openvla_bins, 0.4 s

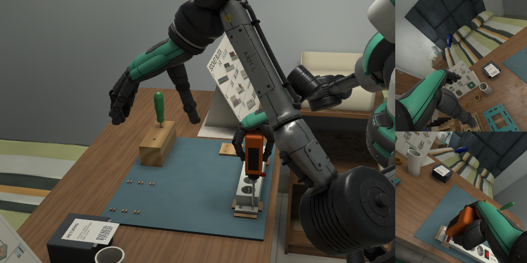R 139 60 1166, -1 92 38, -98 -9 19, 36, tips 14 20 124, 24 71 125, 6 71 125, -10 43 56, -22 42 51. L -63 -27 747, 3 89 46, 98 7 -19, 96, tips 15 12 123, 21 -106 124, 4 -106 125, -13 -107 122, -28 -104 102. Base. Camera 775, -3 -89 -45

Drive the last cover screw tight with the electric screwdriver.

128 131 130 128 128 128 56 128 128 128 128 128 128 128 128 128 128 128 128 128 128 128 128 128 128 128 128 128 255 128 128 128 128 128 128 128 128 128 128 128 128 128 128 128 128 128 128
